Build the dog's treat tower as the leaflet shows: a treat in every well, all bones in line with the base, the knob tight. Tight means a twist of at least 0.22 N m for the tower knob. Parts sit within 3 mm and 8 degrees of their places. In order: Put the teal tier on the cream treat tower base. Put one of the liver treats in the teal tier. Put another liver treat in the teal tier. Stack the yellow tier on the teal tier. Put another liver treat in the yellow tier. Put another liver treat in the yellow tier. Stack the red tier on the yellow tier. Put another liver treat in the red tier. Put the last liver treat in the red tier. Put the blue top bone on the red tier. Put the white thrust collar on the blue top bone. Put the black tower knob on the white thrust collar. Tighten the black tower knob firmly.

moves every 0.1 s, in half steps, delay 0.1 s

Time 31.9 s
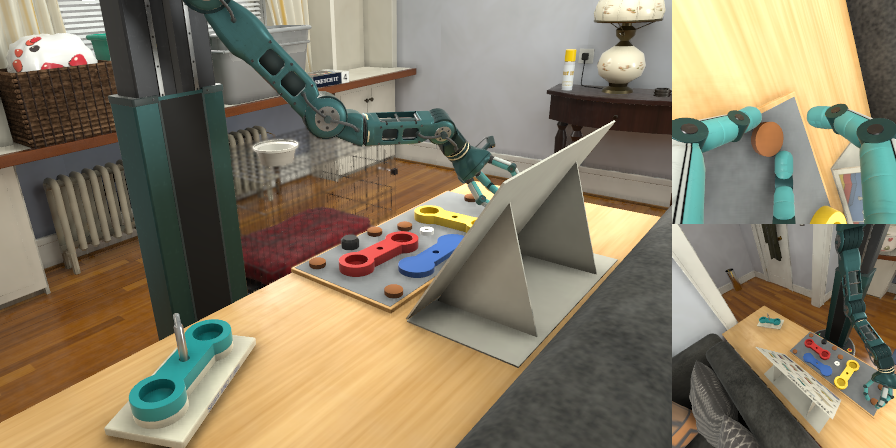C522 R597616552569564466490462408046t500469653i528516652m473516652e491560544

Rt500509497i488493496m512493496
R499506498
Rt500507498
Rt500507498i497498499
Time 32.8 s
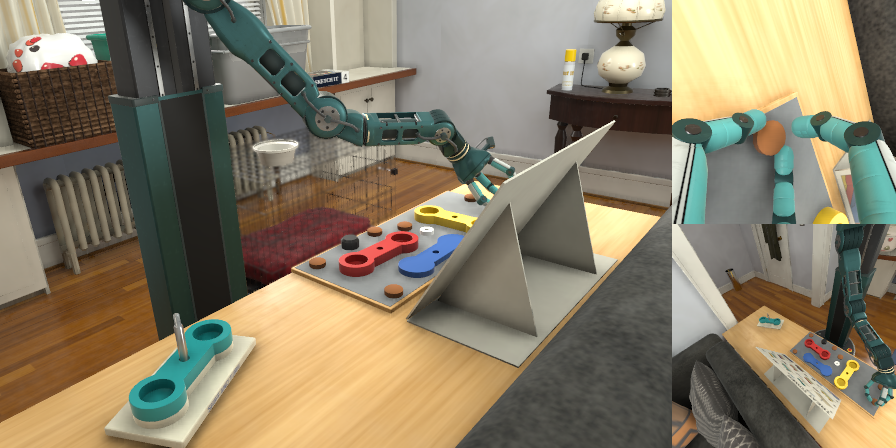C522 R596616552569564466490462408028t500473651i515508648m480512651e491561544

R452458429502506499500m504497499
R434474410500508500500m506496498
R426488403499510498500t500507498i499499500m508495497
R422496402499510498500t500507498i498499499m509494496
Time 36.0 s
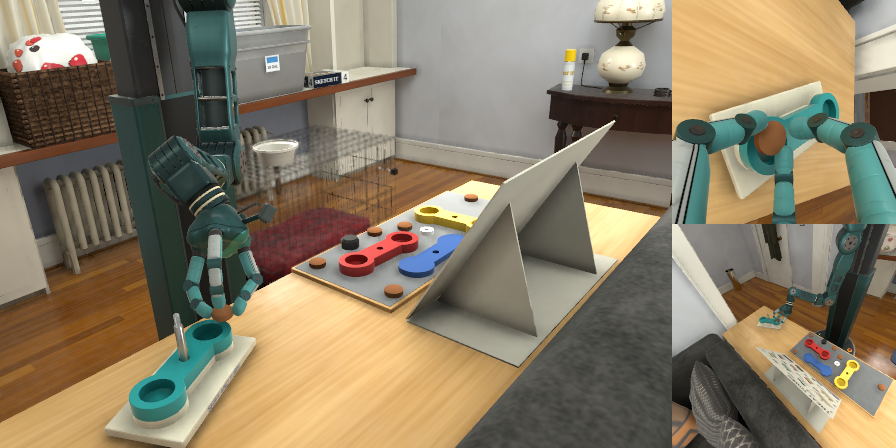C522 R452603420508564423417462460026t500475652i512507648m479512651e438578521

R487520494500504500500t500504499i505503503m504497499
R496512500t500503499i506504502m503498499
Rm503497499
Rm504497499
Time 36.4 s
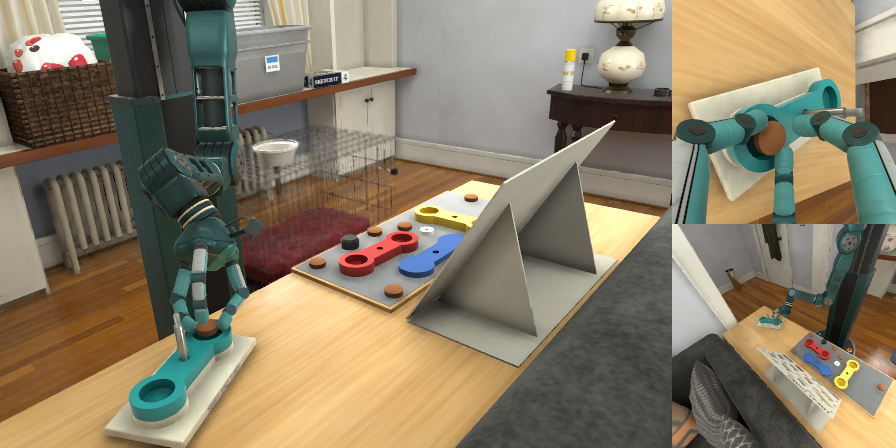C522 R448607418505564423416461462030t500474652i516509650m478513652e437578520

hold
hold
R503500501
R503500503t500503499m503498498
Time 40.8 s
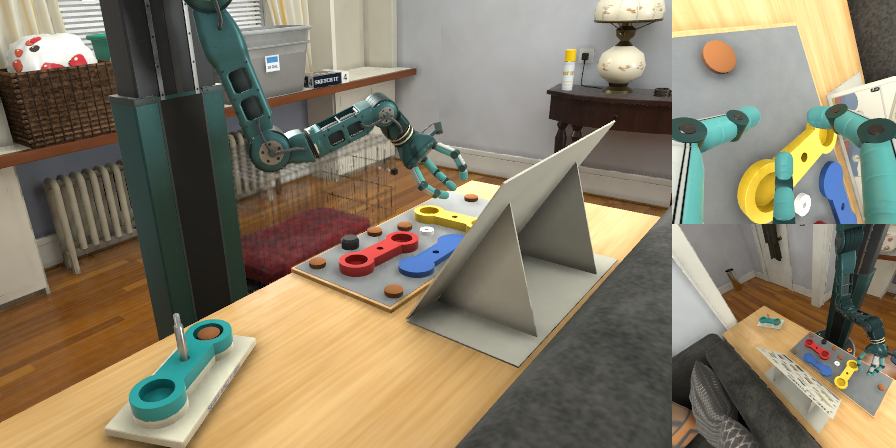C522 R565606555567565466490462408049t500467653i528516652m472516652e462575541

R541508559500486500500
R525514535502492499500
R511512517
hold
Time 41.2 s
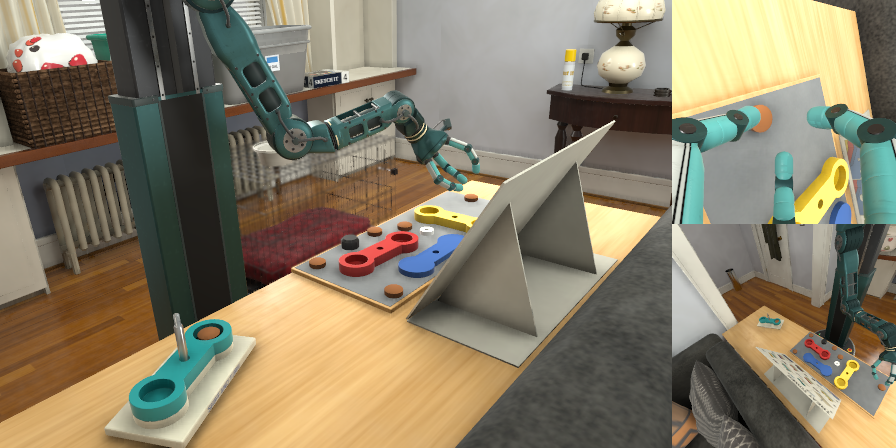C522 R574608568570565472498462408049t500467653i528516652m472516652e472571546

hold
R501498497
hold
hold
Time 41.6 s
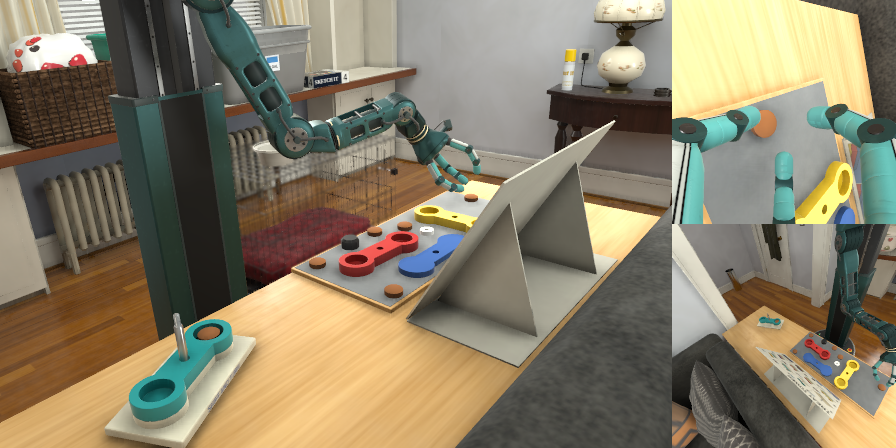C522 R575608569570565473499462407049t500467653i528516652m472516652e472571546

hold
R501500497
hold
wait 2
R513512495
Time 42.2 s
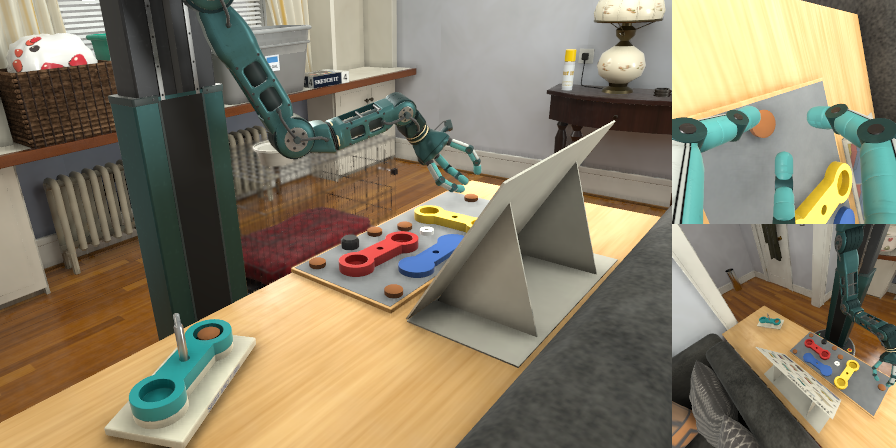C522 R575608569570565473499462407049t500467653i528516652m472516652e472571546

R525524492
R523528493
R513528495
R506524498
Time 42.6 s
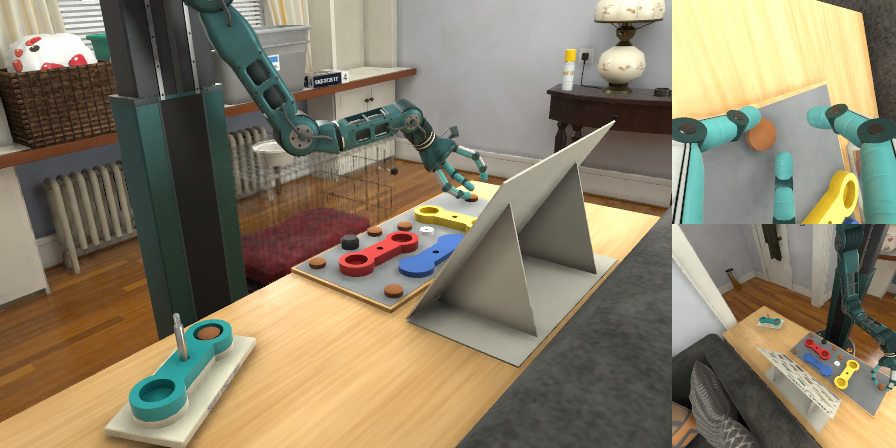C522 R579613567570565472499462407049t500467653i528516652m472516652e475570546

R502518499t500503500i498499500m502499500
R500512500t500503499m503498499
Rt500506498i493496498m507496498
R499506498t500508497i490494496m510494496
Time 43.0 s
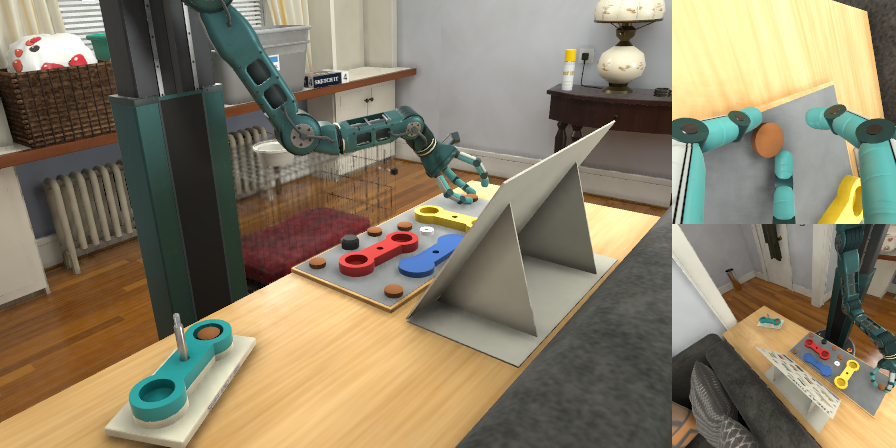C522 R580616567571565473499463407045t500469652i526515652m474515652e476569546

Rt500508498
Rt500507498i495497498
R496504495498500501500t500509498i496498500m505497499
hold
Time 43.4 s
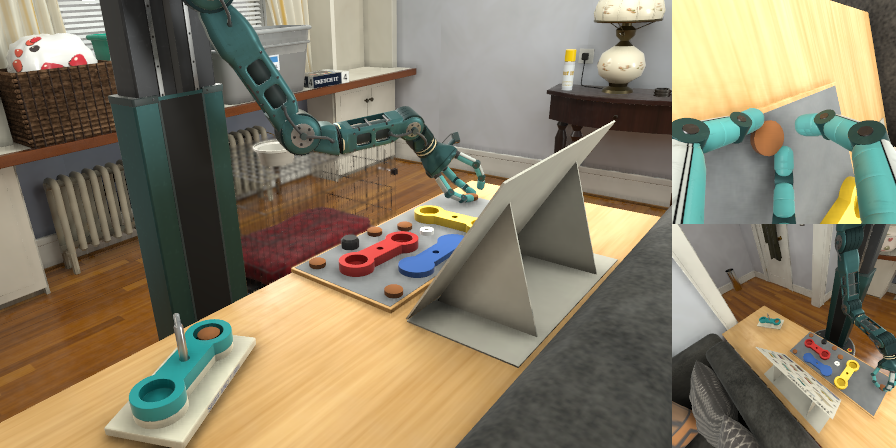C522 R580616568571565473499463407032t500471652i517510649m480512649e476569546

Ri498499500
hold
Rm505497498
hold
hold
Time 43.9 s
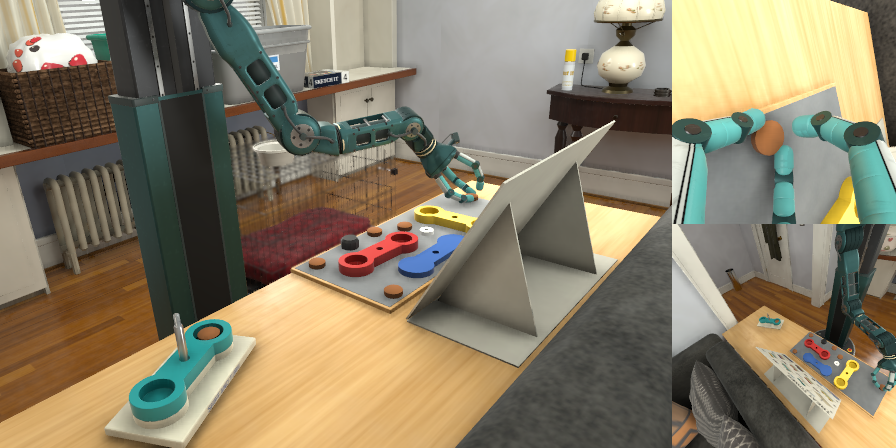C522 R580616568571565473499463407029t500472652i515509649m480511650e476569546

R497478493
R494452485501502502500
R477440460503506501500t500508498m506497498
R456450429501510502500t500506499i501500501m505497499
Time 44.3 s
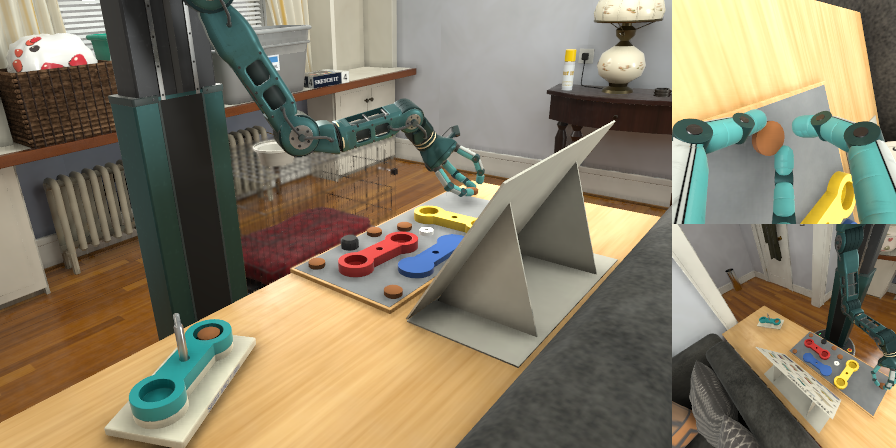C522 R579610565570566473498463407029t500473652i515509649m480512650e475570546

R441464407501514502500t500506498i499500500m507496498
R433476400501516502500t500507498i498499500m509495497
R430482397501518502500i497499499m510495496
R428484397500518500500m510495496
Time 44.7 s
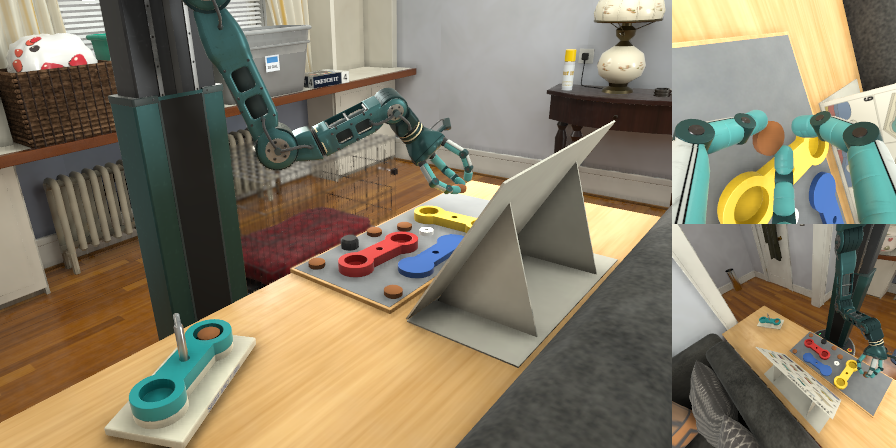C522 R566603546567567467490464407028t500474652i514508649m479512651e464575539

R427484400500518500500
R425484401500520500500m510496496
R427484400501522502500
R426484398501522502500t500507497m510496496
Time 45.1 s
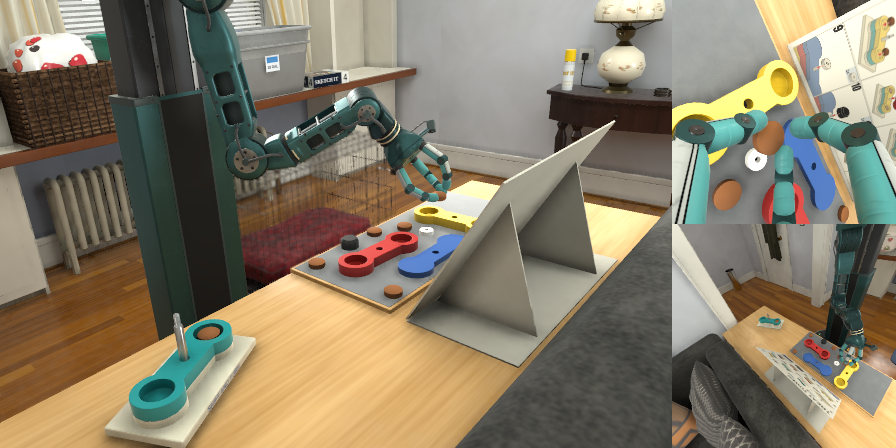C522 R550599525562567459478465409027t500474652i513508648m480512651e450578534

R428482397498522501500m510496496
R429482399498522501500m510496496
R429482399498524501500m510496496
R429482399498526501500m510496496
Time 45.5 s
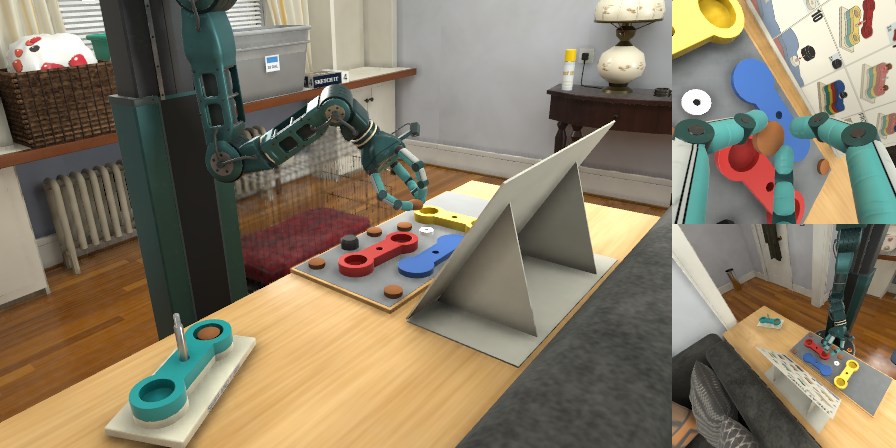C522 R534596503554568451464466413027t500474652i513508648m480512651e440579534

R429480399498526501500m510496496
R430480397498526501500m510497496
R430480397498526501500m511497496
R432480396496526502500m511497496
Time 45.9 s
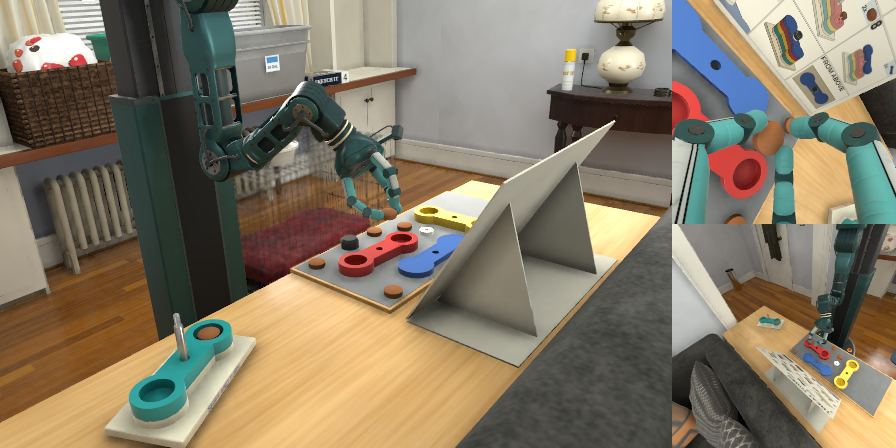C522 R519591481545568441449465421027t500474652i513508648m480512651e437579535

R432478396496524502500m511497496
R432476396496524502500m511497496
R431474399496524502500m511497495
R429474399497522503500m511497495
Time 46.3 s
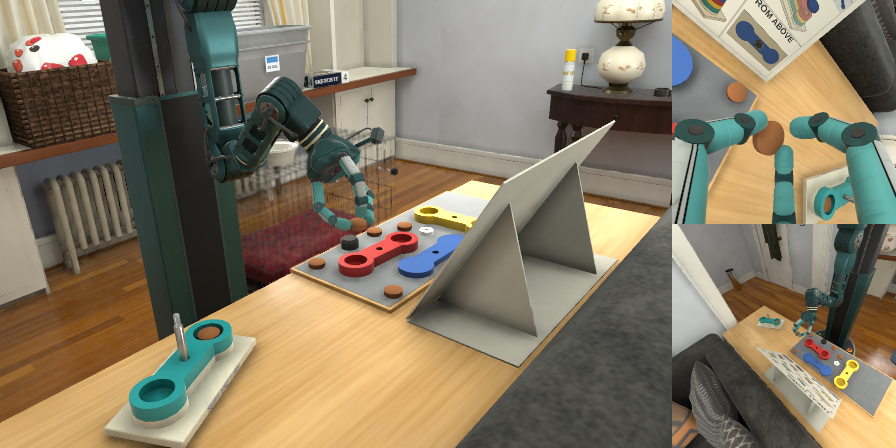C522 R504586460534567433437464432027t500474652i513508648m480512651e441579531

R429472399498522505500m511497496
R427472400498522505500m510498496
R424474403499520503500m510498496
R422476404499520503500m511498496
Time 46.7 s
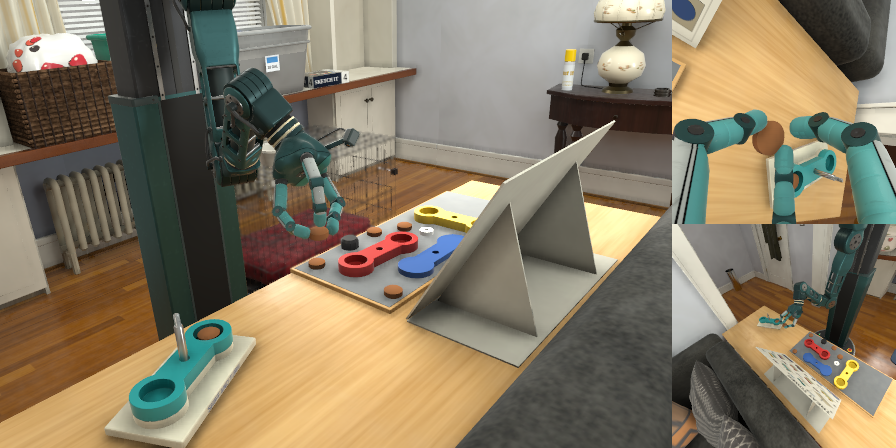C522 R488581439522566428428461442026t500474652i513508648m480512651e445577520

R420478405499520503500t500506499i502501501m509499497
R421482407499522503500t500506498i501500500m510498496
R419492407500522500500t499507498m511498496
R420502405500522500500i499499499m511498496
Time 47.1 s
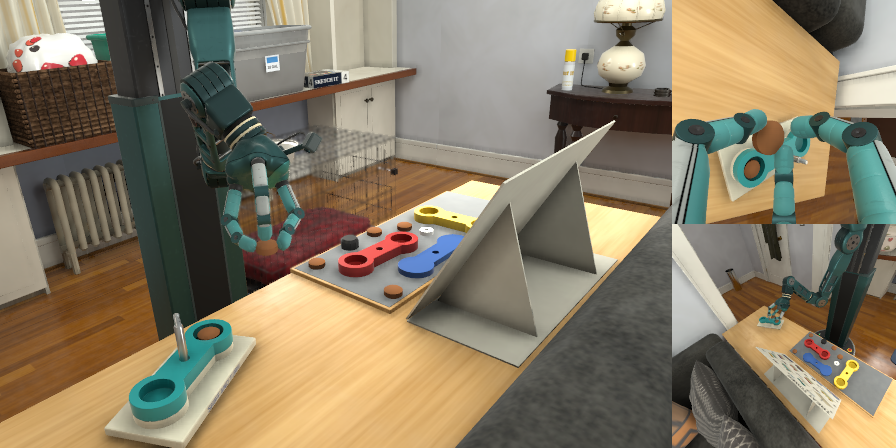C522 R470577418510566426421460453027t500473652i514508649m480512651e444574505

R421518407499524498500m511498496
R425534410498526496500m511499496
R430554418498526496500m511499496
R434568427497524497500m511499496
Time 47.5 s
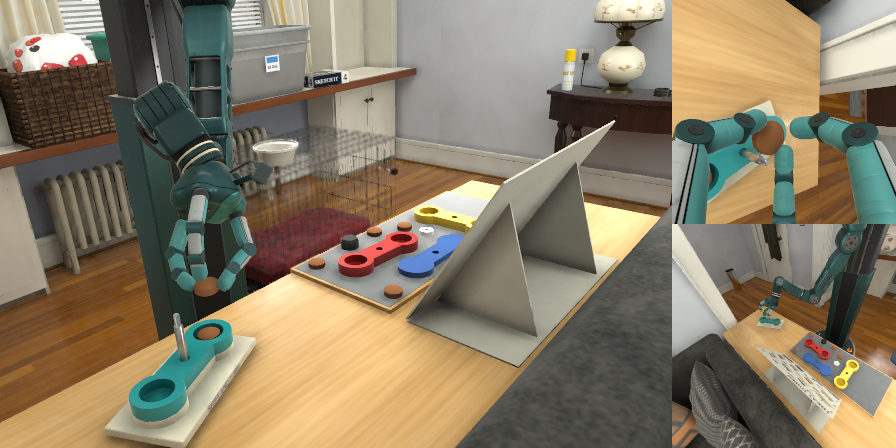C522 R453582399499567425413462468027t500473652i513508648m480511651e439569495

R442580442496522500500m511499496
R453582459496518502500t499507497m511499495
R469570476498514501500t499507497m511499495
R480556489498508501500t499507497m511499496
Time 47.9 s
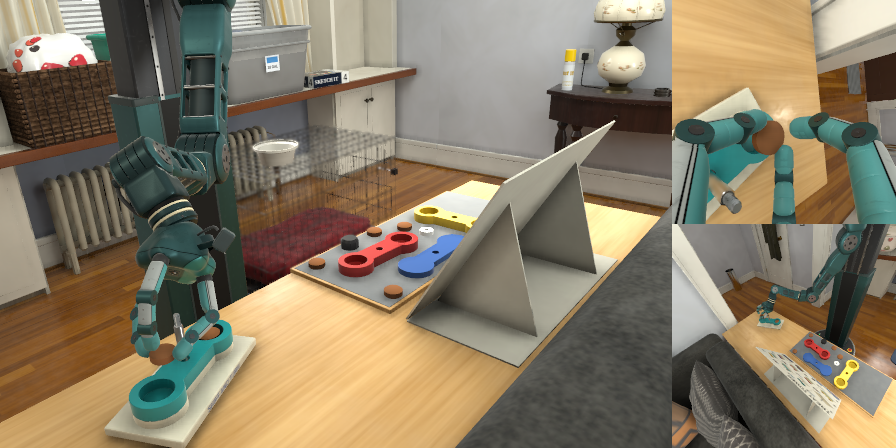C522 R441598387488566425409462482026t500473652i513507648m480511650e436568492

R490542496499504503500m511499496
R496528500t499506498i502501501m509500497
R501514502t500503499i505503502m505501499
Ri506503503m503501500
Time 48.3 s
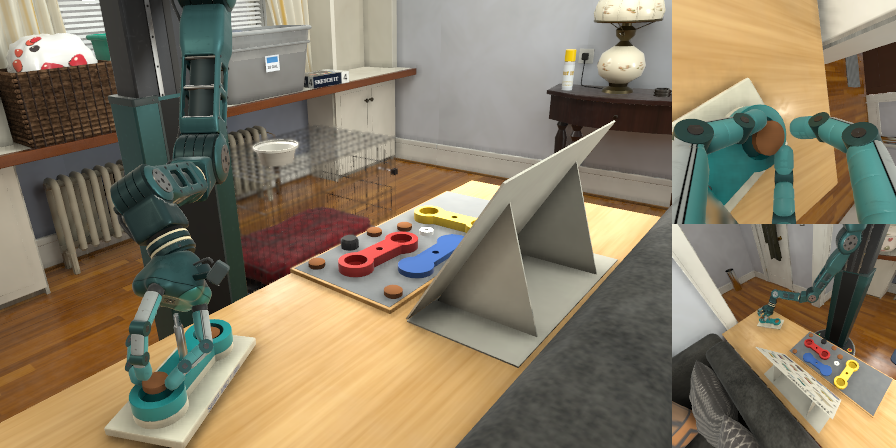C522 R439606386485565425409461485027t500473652i514508648m480511650e436568492

Rm504501500
Rm504501499
Rt500502500m504500499
R500500500t500501500i499500500m502500500
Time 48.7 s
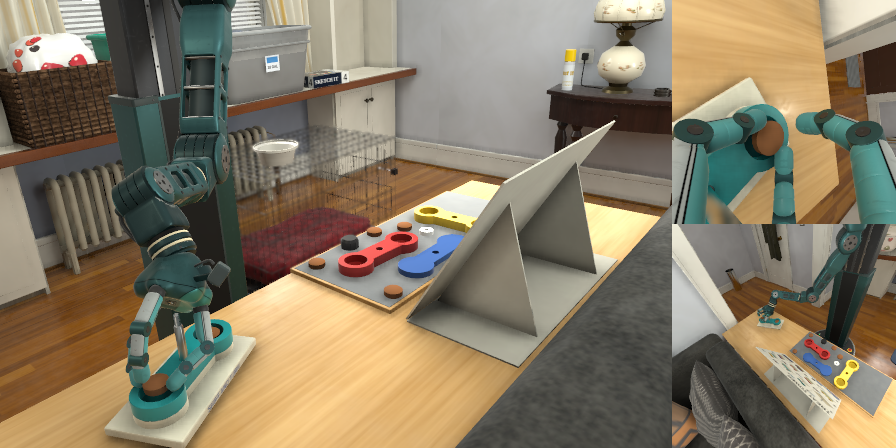C522 R439606386485565425409461484032t500473652i519511651m479512651e436568492

Rt500499500m500500499
Ri501500500m499501500
Rt500498500i502501500m498501500
Rt500498500i503502500m498501500
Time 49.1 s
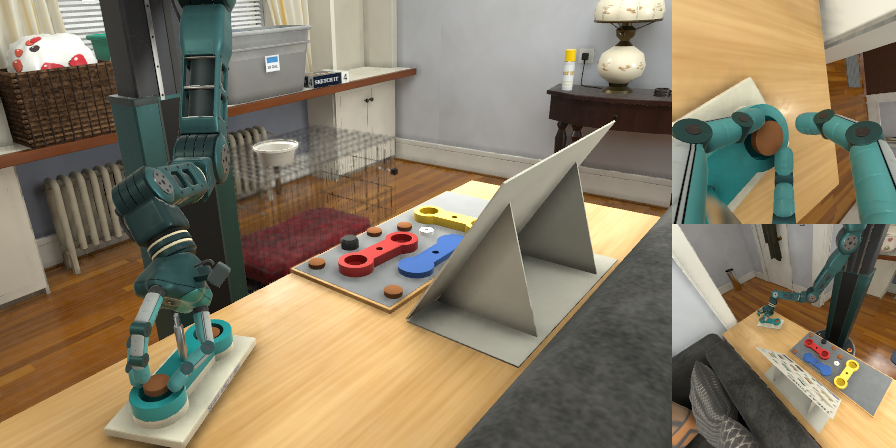C522 R439606386485565425409461484034t500471653i518511651m478513651e436568492

Rt500498500m498501500
Ri505503501m498501501
Ri505503501m498501501
Rm498501501
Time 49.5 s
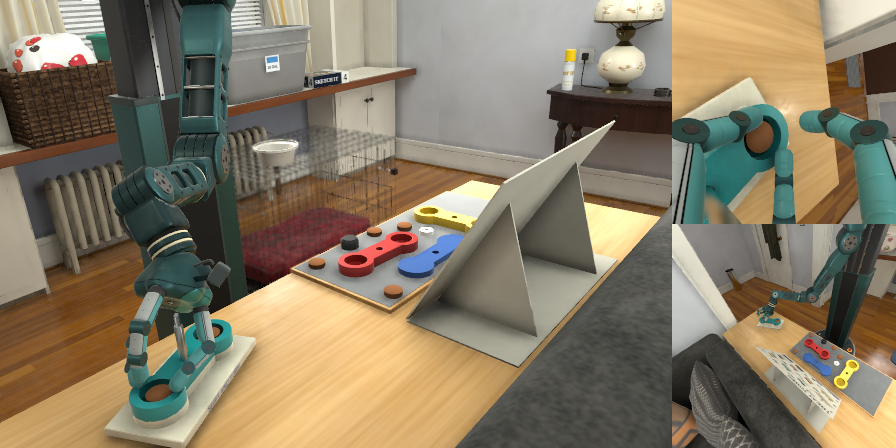C522 R439606386485565425409461484040t500469653i523513651m475514652e436568492

R500496500t500498500i504502501m497502500
R503474501t500493500i508505501m492504500
R506452510501498502500t500488500i512507501m488507500
R519452546500496506500t500485500i514508500m486508500
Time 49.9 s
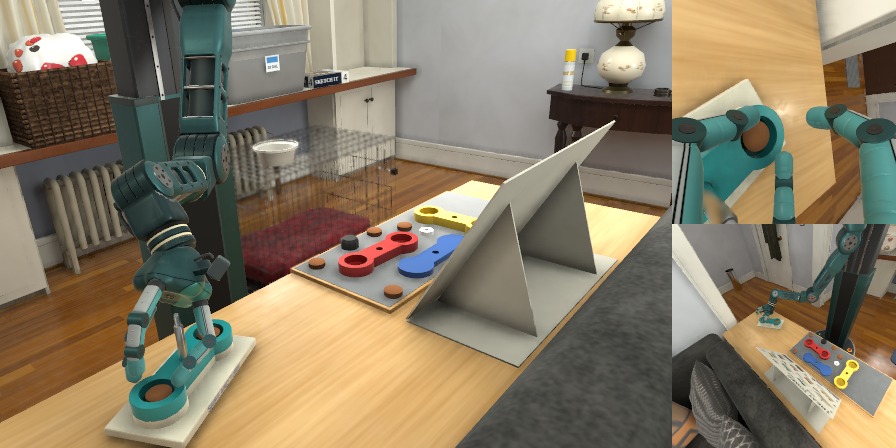C522 R439603386485565425409461484053t500465653i529517652m470517652e436568492

R534470583500492511500
R546488604501492513500
R557502609503492512500m498501500
R565510607502492510500
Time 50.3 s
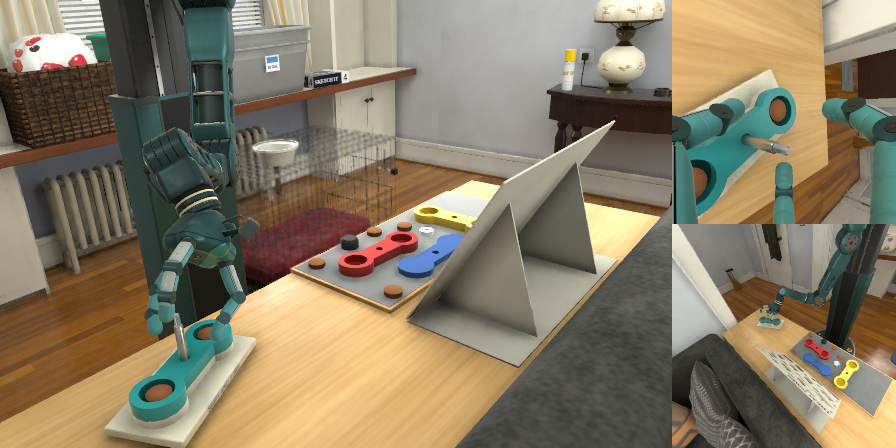C522 R447597404484564425413455479079t500452653i541524652m459524652e439573503

R570510603502492510500
R577510600503492507500
R584508595503494507500
R586508590502494506500
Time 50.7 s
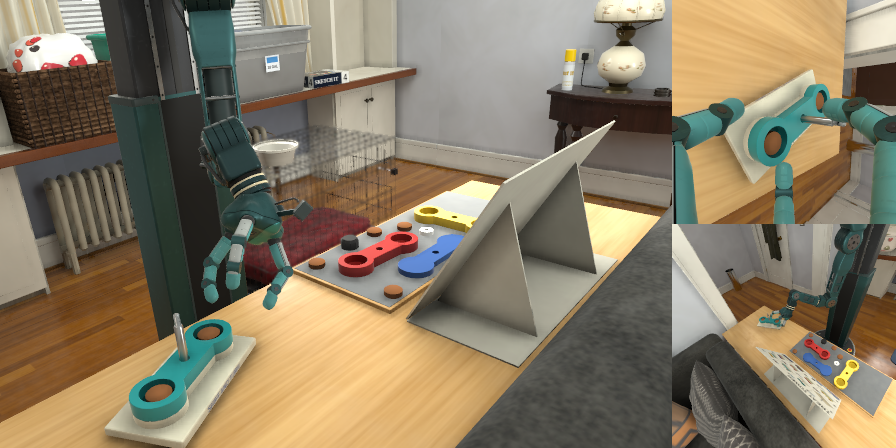C522 R463599426485565425418450474080t500452653i541524652m458524652e442578521

R589506587502492504500
R590506584502490504500
R593504585503490503500
R591504586505492502500
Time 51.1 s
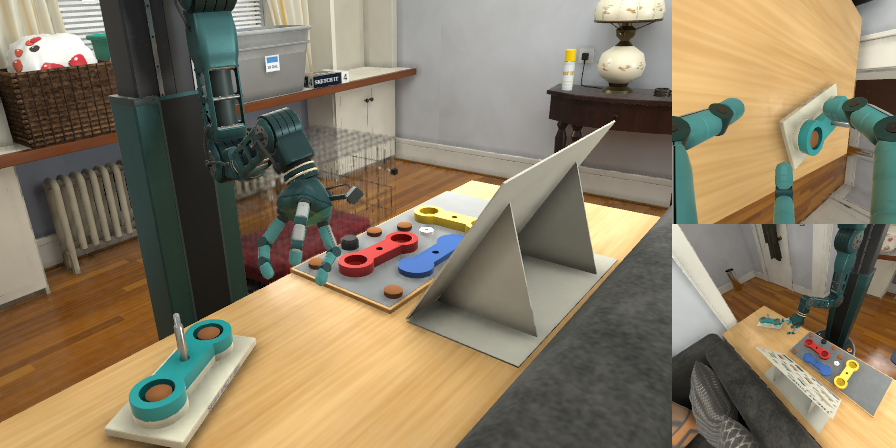C522 R482600444486565425421447469080t500452653i541524652m458524652e441579531

R591504586505492502500
R591504586507492501500
R589502587510492503500
R585502588512492504500
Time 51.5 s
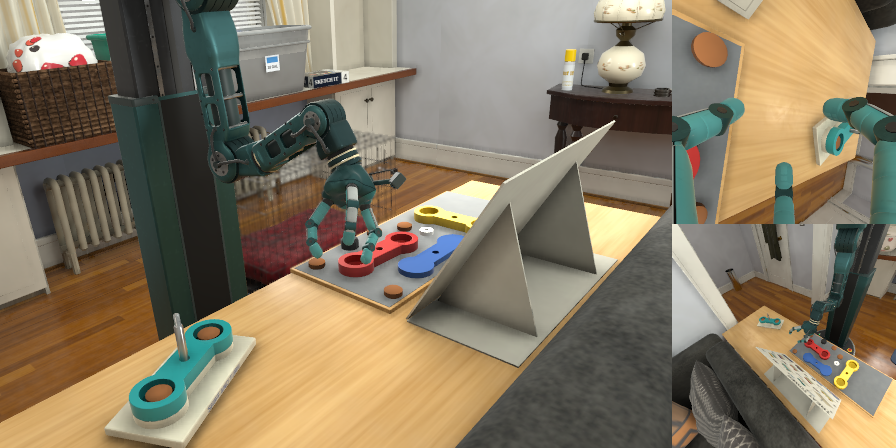C522 R502601463489567427424447462080t500452653i541524652m458524652e443579531

R584502591517492504500
R584504591521492504500
R584506591523494504500
R584508591527492502500
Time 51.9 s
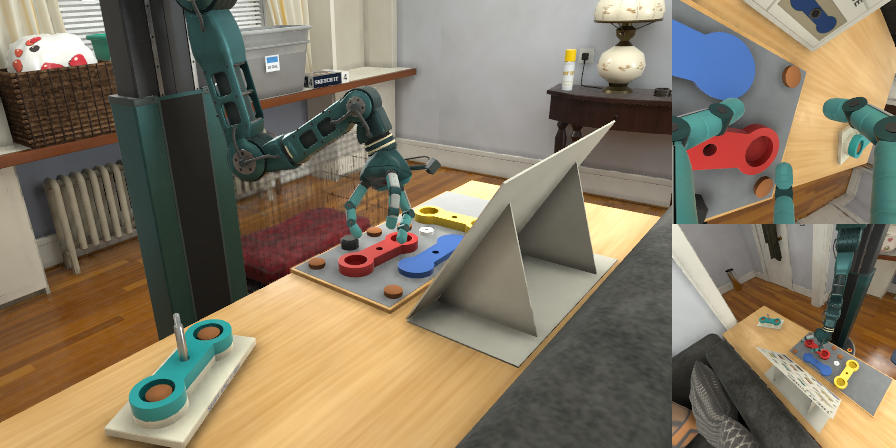C522 R520602482490575435428449452080t500452653i541524652m458524652e454577529

R584510591533492502500
R582512590537490500500
R582514590540490497500
R581514588545492495500
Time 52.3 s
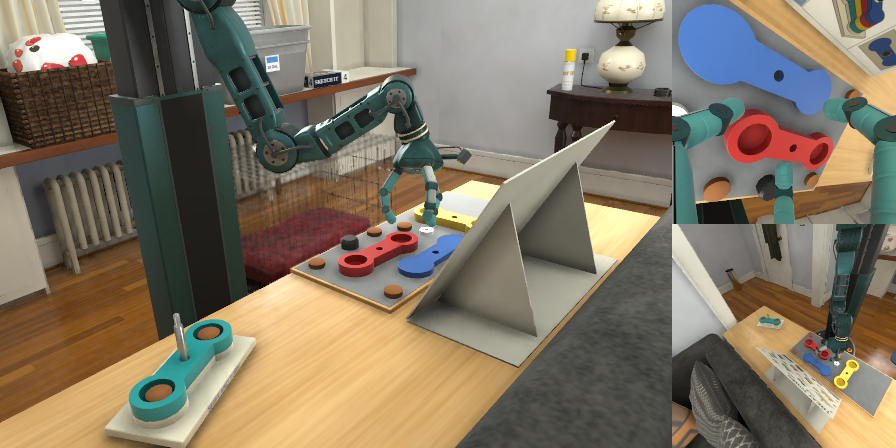C522 R538604503493588453432461438080t500452653i541524652m458524652e469573529

R578512587551494492500
R571508579551496492500
R559508567547498494500
R542512546535500495500
